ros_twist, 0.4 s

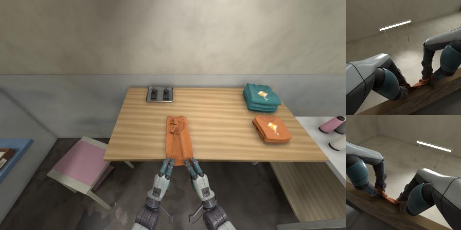R 461 -82 7, 92 34 -18, 17 7 98, 0, tips 19 47 154, 32 62 155, 6 64 155. L 461 10 10, 93 -33 -18, -17 6 -98, 0, tips 21 -46 154, 28 -65 155, 7 -63 156. Base. Head 0 48. Camera 189 0 672, 67 0 -74, 0 -100 0

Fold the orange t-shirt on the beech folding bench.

right_twist: {linear: {x: 0.001, y: 0.000, z: 0.004}, angular: {x: 0.02, y: 0.02, z: -0.02}}
right_gripper: {position: 0.000}
right_thumb: {thumb_x: 0.000, thumb_y: 0.000, thumb_z: 0.000}
right_index: {index_x: 0.000, index_y: 0.000, index_z: 0.000}
right_middle: {middle_x: 0.000, middle_y: 0.000, middle_z: 0.000}
left_twist: {linear: {x: 0.001, y: 0.000, z: 0.007}, angular: {x: 0.00, y: 0.02, z: 0.00}}
left_gripper: {position: 0.000}
left_thumb: {thumb_x: 0.000, thumb_y: 0.000, thumb_z: 0.000}
left_index: {index_x: 0.000, index_y: 0.000, index_z: 0.000}
left_middle: {middle_x: 0.000, middle_y: 0.000, middle_z: 0.000}
cmd_vel: {linear: {x: 0.000, y: 0.000}, angular: {z: 0.000}}
head: {pan: 0.00, tilt: 0.00}
